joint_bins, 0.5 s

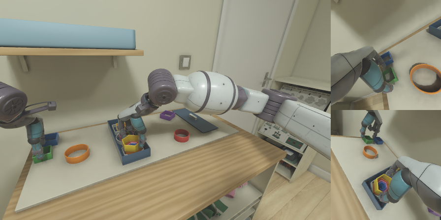R joints 124 29 -79 109 65 -76 49, 727 86 951, 0 0 -100, 85 52 -1, 41, tips 22 16 153, 21 102 155, 9 55 79. L joints 120 63 -74 100 64 -74 44, 832 393 938, 0 0 -100, -99 -13 0, 43, tips 22 -14 154, 21 -101 155, 9 -55 92. Torso joints 290. Base. Camera 253 195 1288, 81 -42 -40, -45 -89 4

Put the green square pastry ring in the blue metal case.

125 129 127 129 126 131 125 56 128 128 128 128 128 128 128 128 128 124 128 128 128 125 132 130 89 128 127 128 128 128 128 128 128 128 128 128 128 128
